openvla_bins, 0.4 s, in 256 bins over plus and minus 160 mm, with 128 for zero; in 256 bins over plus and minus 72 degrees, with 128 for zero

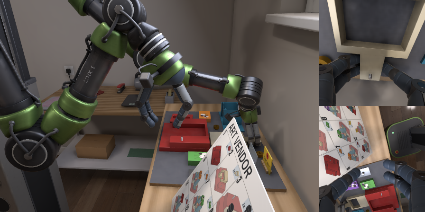R 12 32 514, 5 92 39, -95 -9 31, 39, tips 0 -28 146, 12 27 147, -12 27 147. L 353 128 881, 25 90 35, 12 -39 91, 30, tips 0 23 144, 12 -24 146, -12 -24 146. Base. Camera 506, -5 -92 -39

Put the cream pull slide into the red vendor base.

128 128 128 128 128 128 78 128 128 128 128 128 128 128 128 128 126 92 113 128 128 128 29 128 128 127 128 128 127 128 128 128 128 128 128
